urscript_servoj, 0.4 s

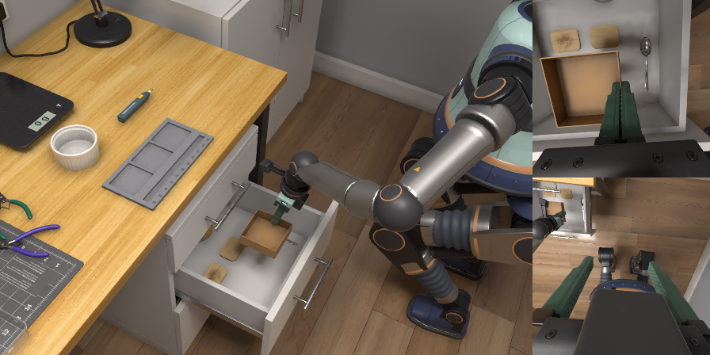R joints 144 -16 -123 36 -23 108 -132, 407 58 691, 0 0 -100, 0 -100 0, 80. L joints 47 67 -77 97 -119 55 37, 427 374 159, 22 0 -97, 0 -100 0, 1. Torso joints 89. Camera 109 1222 1309, 26 -62 -74, -89 -45 7
servoj([2.5071, -0.2865, -2.1494, 0.6360, -0.4023, 1.8913, -2.3042]) # right
rq_move(0) # right
servoj([0.8124, 1.1666, -1.3407, 1.6904, -2.0836, 0.9595, 0.6432]) # left
rq_move(253) # left
set_torso([0.089])

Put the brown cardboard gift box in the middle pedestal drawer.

servoj([0.7056, 1.0134, -1.3762, 1.4690, -2.1750, 0.8169, 0.6462]) # left
rq_move(255) # left
